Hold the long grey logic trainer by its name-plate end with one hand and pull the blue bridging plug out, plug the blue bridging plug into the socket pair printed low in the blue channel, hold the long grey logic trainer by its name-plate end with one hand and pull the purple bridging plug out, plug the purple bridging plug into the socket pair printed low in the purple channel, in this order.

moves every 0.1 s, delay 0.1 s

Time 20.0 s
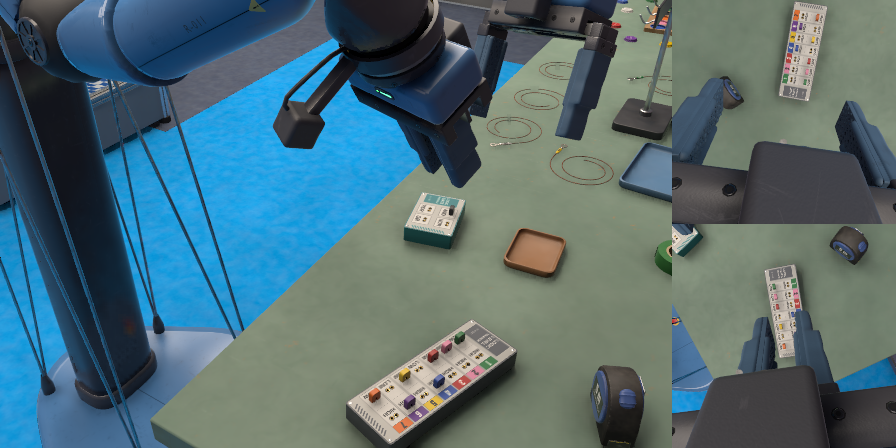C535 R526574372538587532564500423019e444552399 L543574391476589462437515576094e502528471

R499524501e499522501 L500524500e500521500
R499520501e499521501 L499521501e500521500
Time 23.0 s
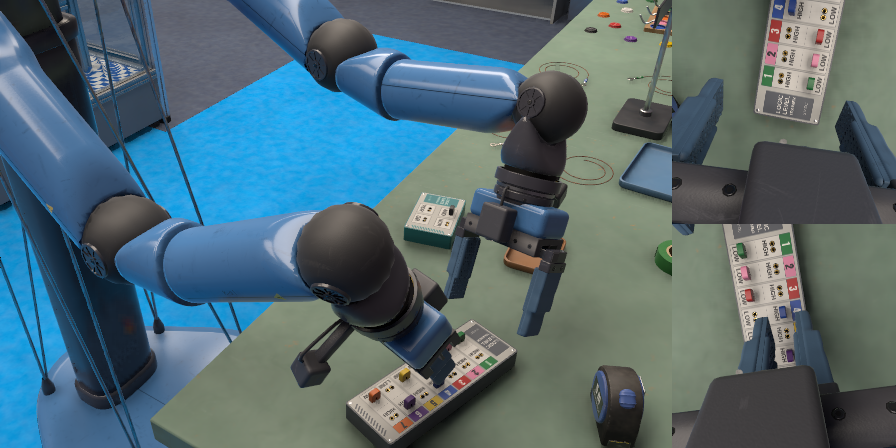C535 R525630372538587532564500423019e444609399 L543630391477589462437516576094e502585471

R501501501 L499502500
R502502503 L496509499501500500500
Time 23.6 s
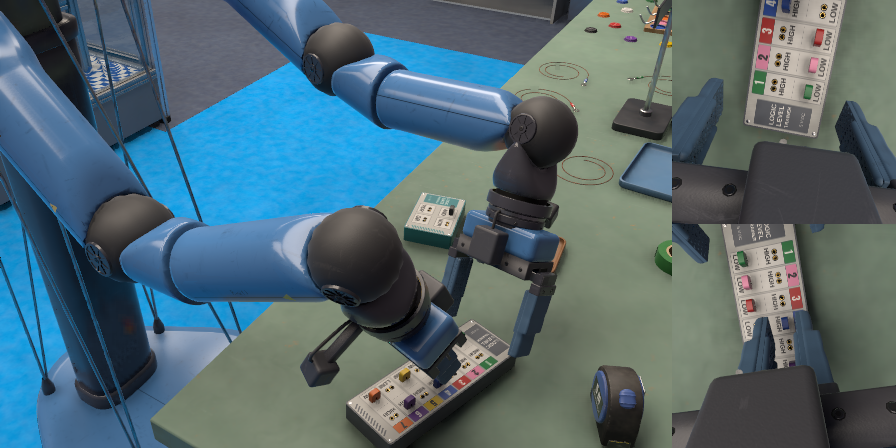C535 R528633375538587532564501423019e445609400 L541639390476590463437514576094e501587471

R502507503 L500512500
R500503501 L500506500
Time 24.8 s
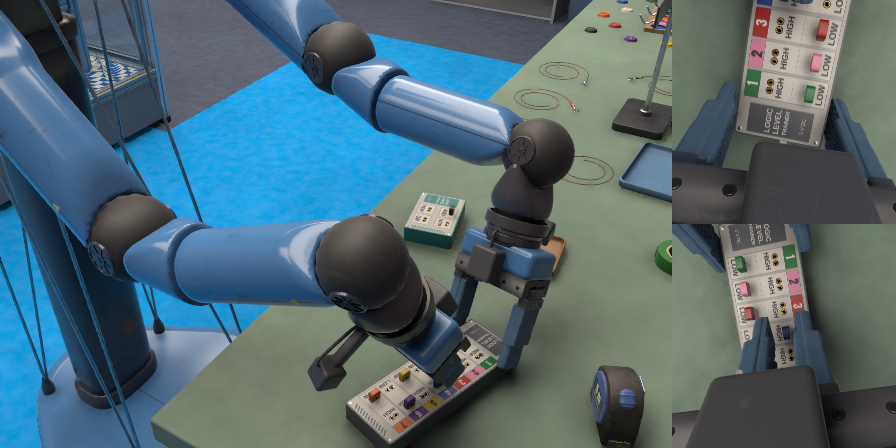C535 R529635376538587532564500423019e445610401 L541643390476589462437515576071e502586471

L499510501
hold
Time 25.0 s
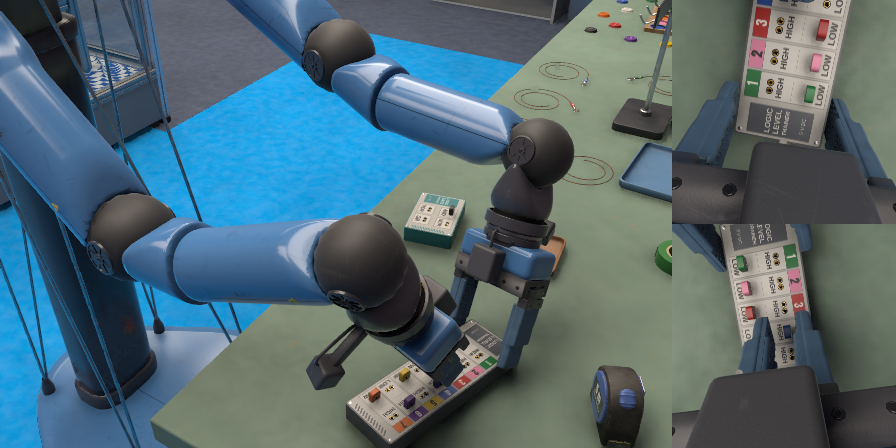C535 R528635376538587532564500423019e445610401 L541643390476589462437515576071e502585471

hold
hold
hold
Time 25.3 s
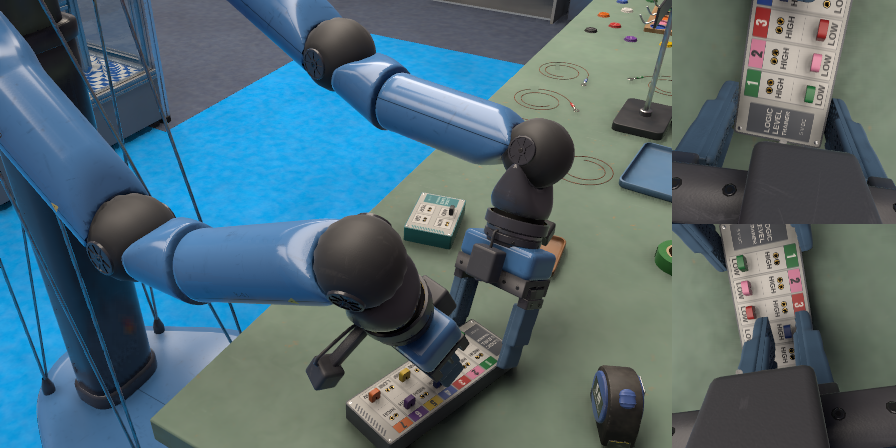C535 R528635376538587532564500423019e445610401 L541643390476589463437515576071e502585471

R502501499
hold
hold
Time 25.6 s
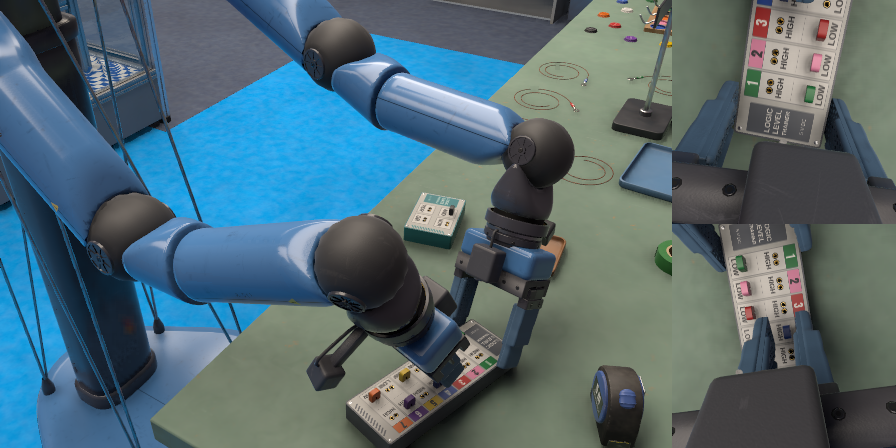C535 R529635376538587532564500423019e445610401 L541643390476589462437515576071e502585471

R501501500
R501505500
R501508500
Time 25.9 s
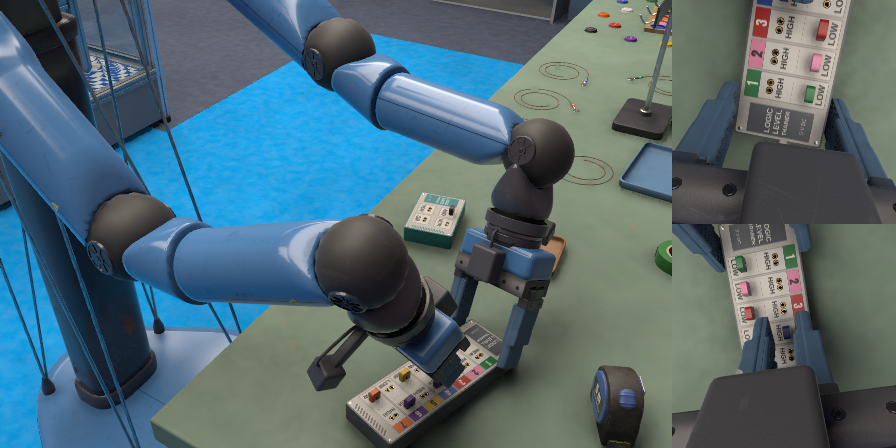C535 R529635376538587532564500423019e445610401 L541643390476589463437515576071e502585471

R501508500
R501507499
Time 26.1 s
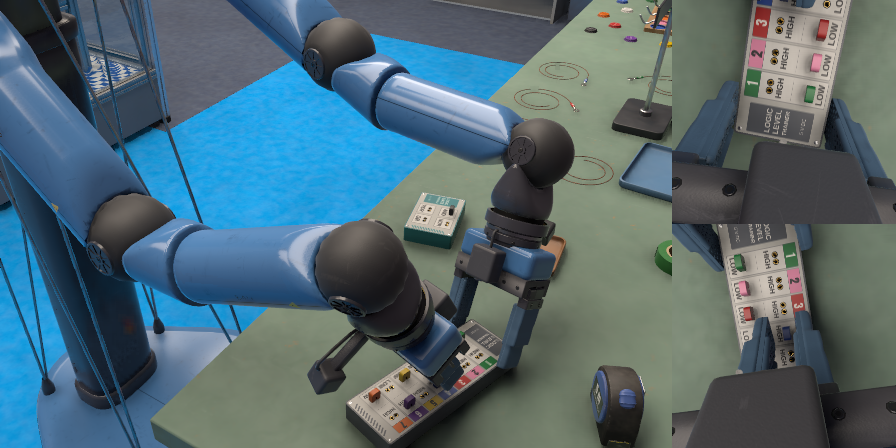C535 R529637376538587532564500423019e444610401 L541643390476589462437515576071e502585471

hold
hold
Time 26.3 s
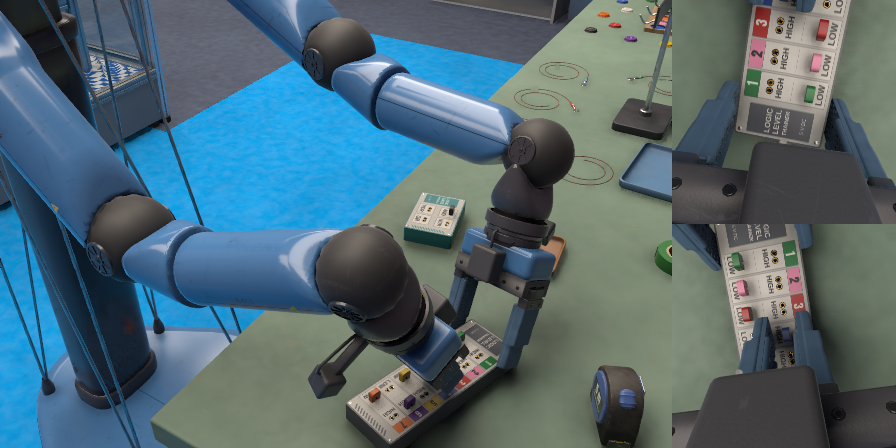C535 R529638376538587532564500423019e444610402 L541643390476589463437515576071e502585471

R501501500500500500480
hold
hold
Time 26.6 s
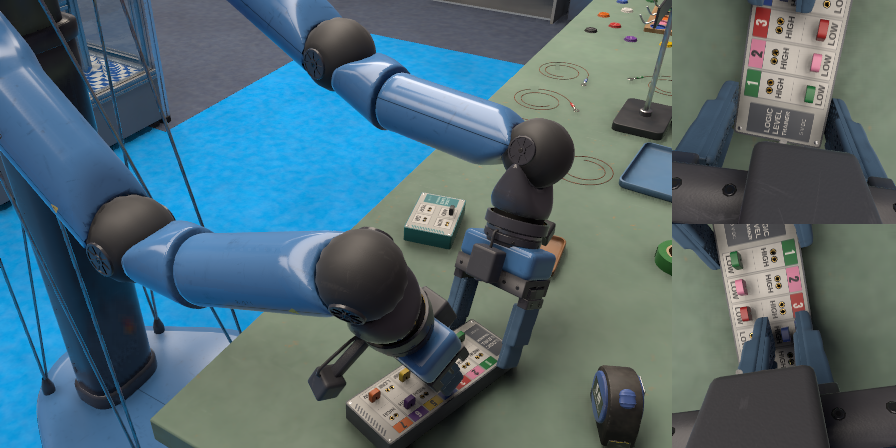C535 R529638376538587532564500423019e444611402 L541643390476589463437515576071e502585471

hold
hold
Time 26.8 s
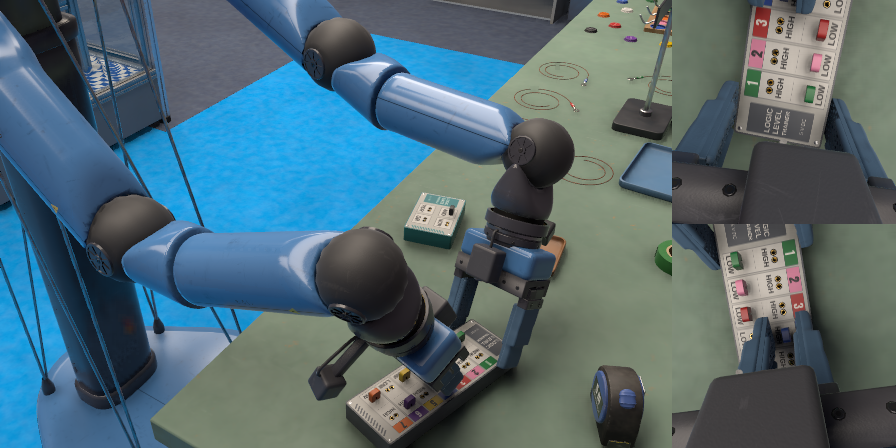C535 R529638376539587532564500423008e444611402 L541643390476589463437515576071e502585471

hold
hold
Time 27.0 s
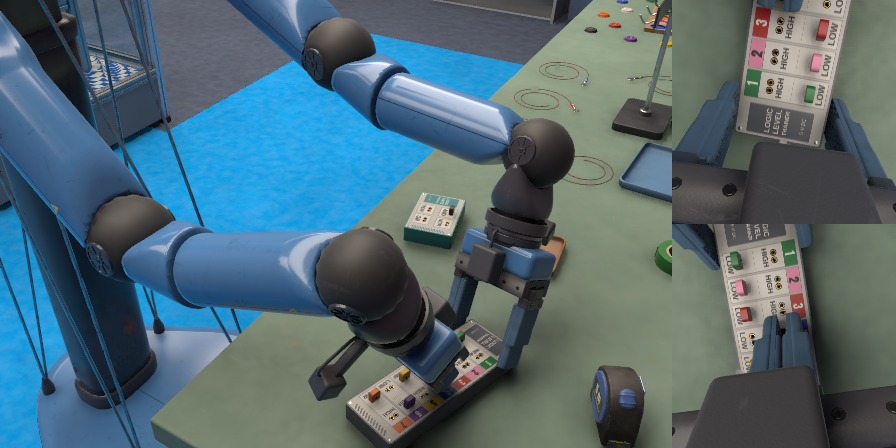C535 R529638376539587532564500423005e444611402 L541643390476589463437515576071e502585471

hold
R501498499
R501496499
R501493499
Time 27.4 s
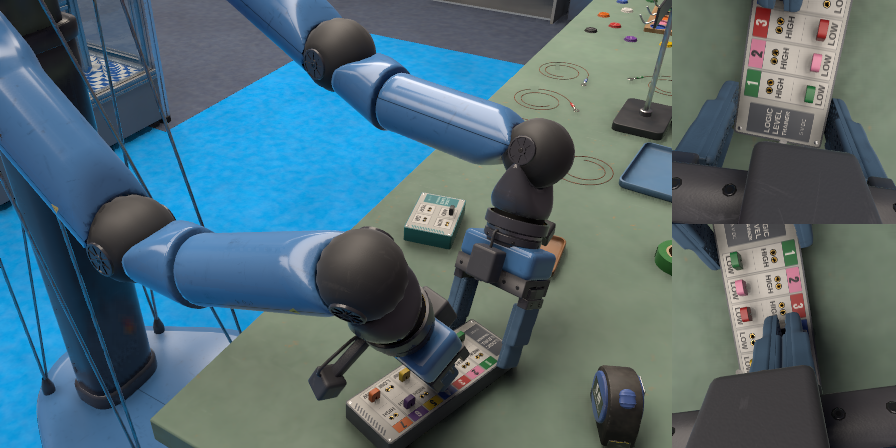C535 R529638376538587532564500423005e444610402 L541643390475589462437515576071e502585471

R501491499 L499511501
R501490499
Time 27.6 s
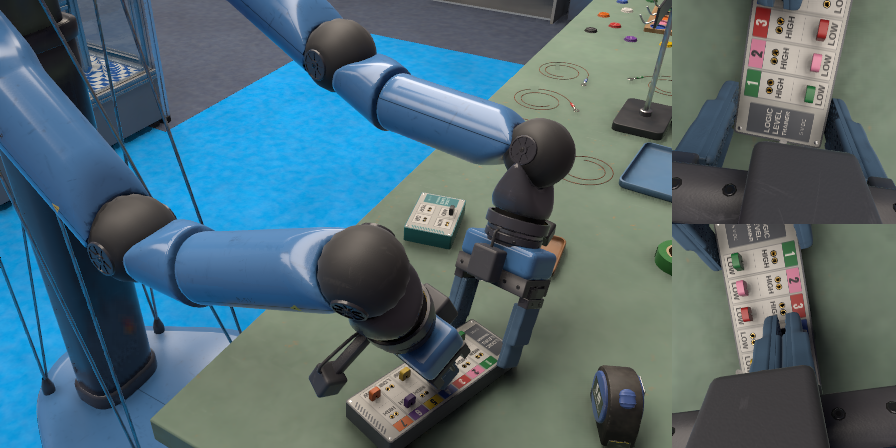C535 R529636376538587532564500423006e445610401 L541643390475589462437515576071e502585471

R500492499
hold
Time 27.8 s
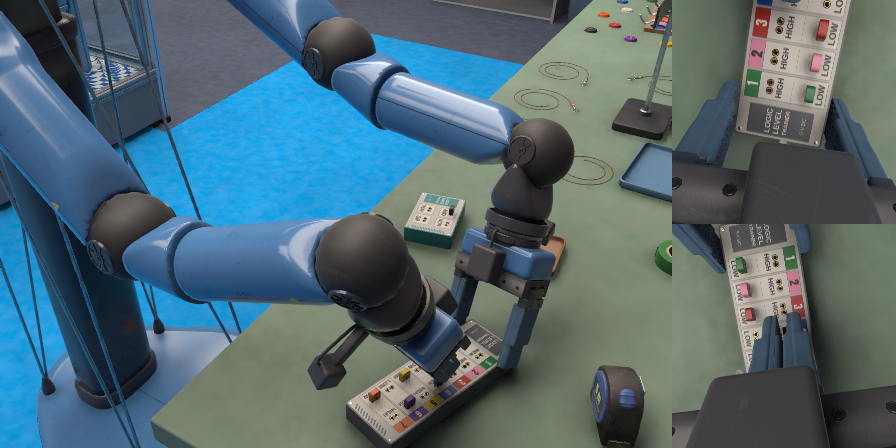C535 R529634376539587532564500423006e445609401 L541643390476589462437515576071e502585471

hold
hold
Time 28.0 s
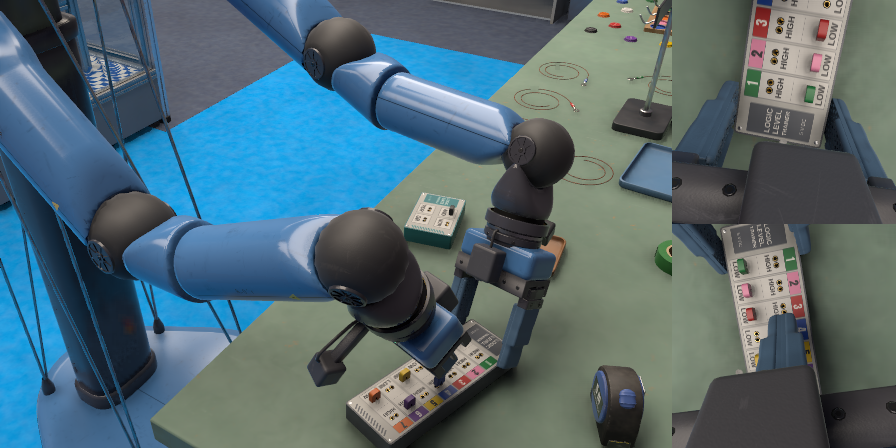C535 R529634376539587532564500423000e445609401 L541643390476589462436515576071e502585471

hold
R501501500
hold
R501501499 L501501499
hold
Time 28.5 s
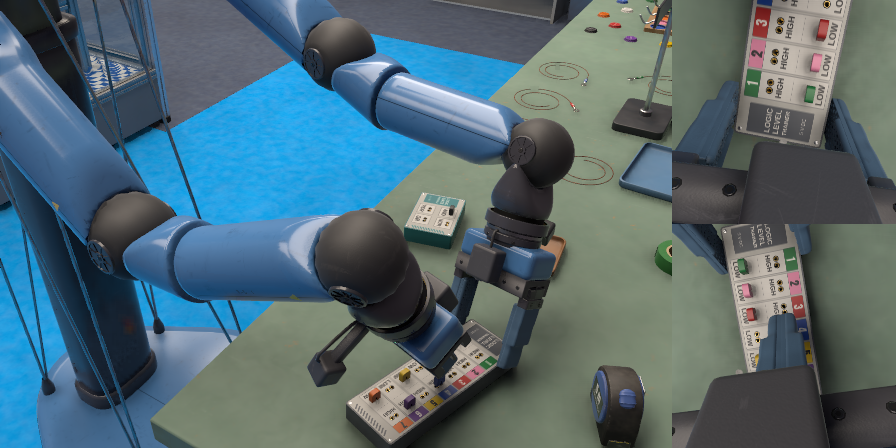C535 R529634376539587532564500423000e445609401 L541643390476589463436514576071e502585471

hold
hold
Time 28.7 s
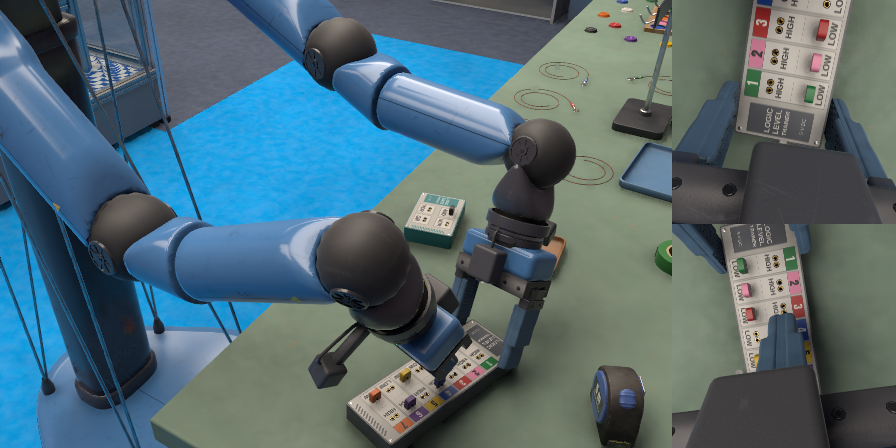C535 R529634376538587532564500423000e445609401 L541643390475589463437514576071e502585471

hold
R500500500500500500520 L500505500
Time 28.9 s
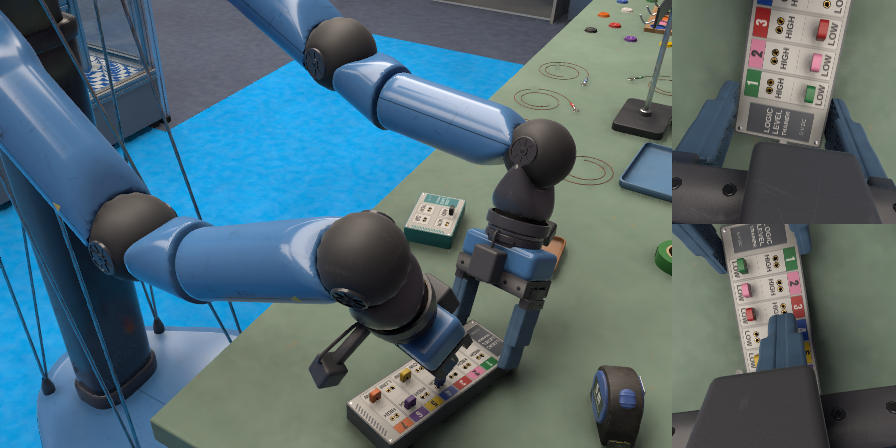C535 R529634376538587532564500423000e445609401 L541643390475589463437514576071e502584471

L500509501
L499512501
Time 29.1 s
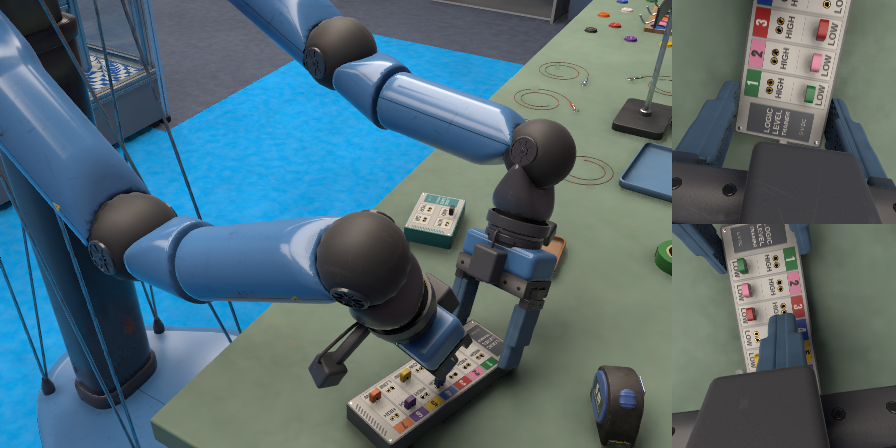C535 R529634376538587532564500423000e445609401 L541643390475589463437514576071e502584471

L499514501
L499515501
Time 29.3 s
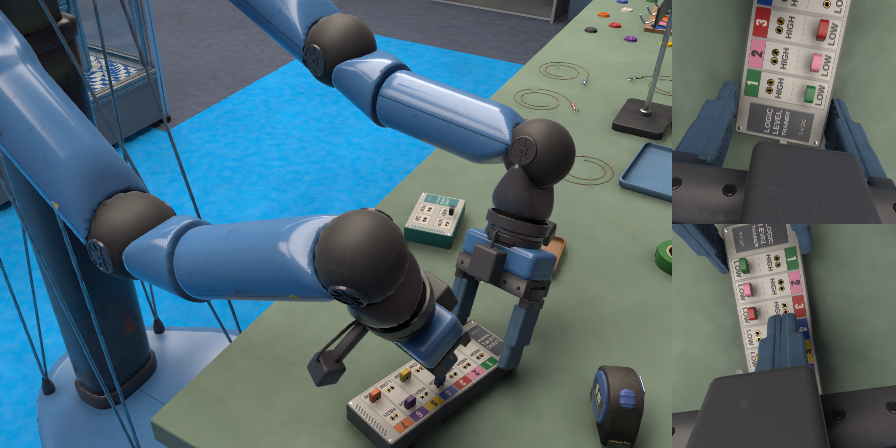C535 R529633376539587532564500423013e445609401 L541643390476589462437515576071e502583470

hold
hold
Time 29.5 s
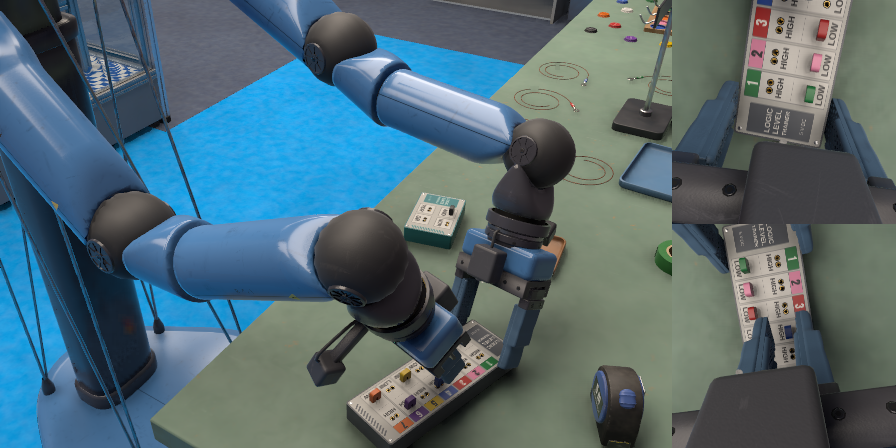C535 R529633376539587532564500423020e445609401 L541643390476589463437515576071e502583470

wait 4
R502502499
hold
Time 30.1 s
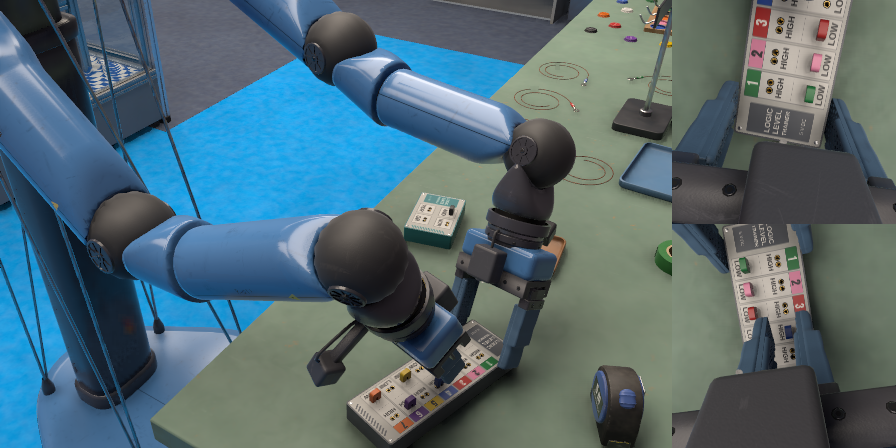C535 R529634376539587532564500423020e445609401 L541643390476589463437515576071e502583470

hold
hold
R503506499
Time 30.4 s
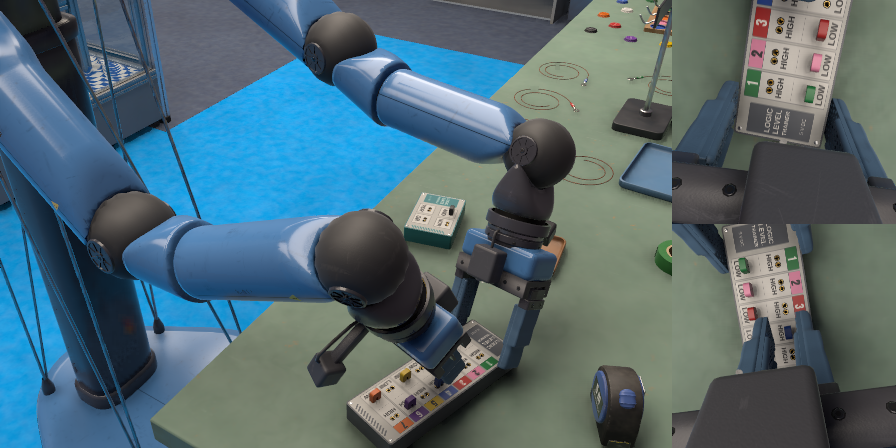C535 R529634376539587532564500423020e445609401 L541643390476589463437515576071e502583470

R503511499
R503511499
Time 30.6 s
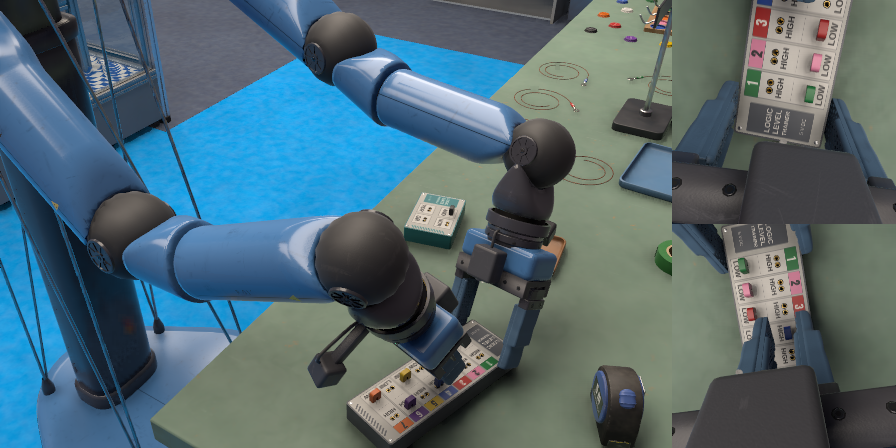C535 R529635376539587532564500423020e445609401 L541643390476589462437515576071e502583470

R502508499
hold
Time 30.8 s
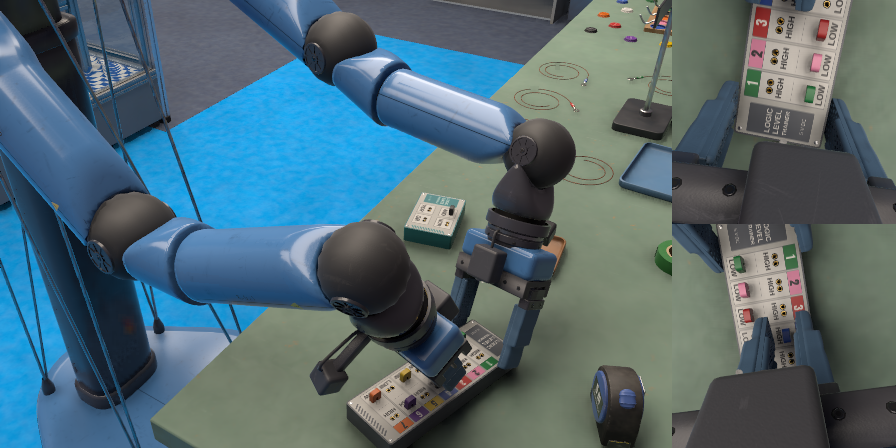C535 R529637376539587532564500423020e445610401 L541643390476589463437515576071e502583470

hold
R501501498500500500480
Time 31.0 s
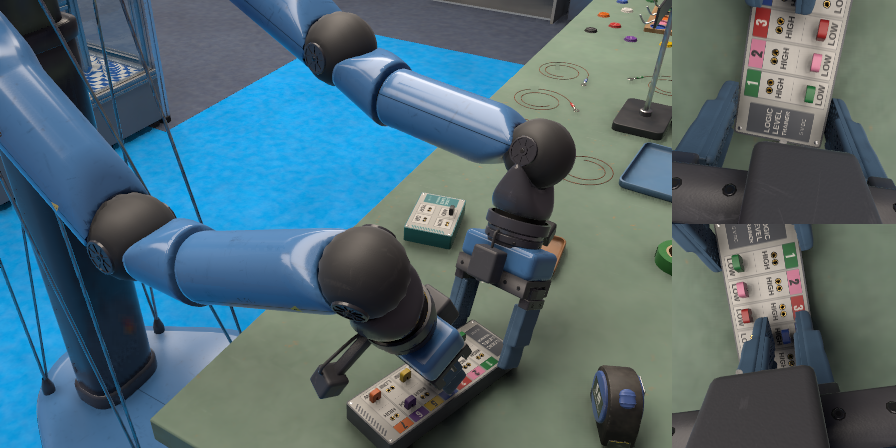C535 R529638376539587532564500423020e445610401 L541643390476589463437515576071e502583470

hold
R502502499
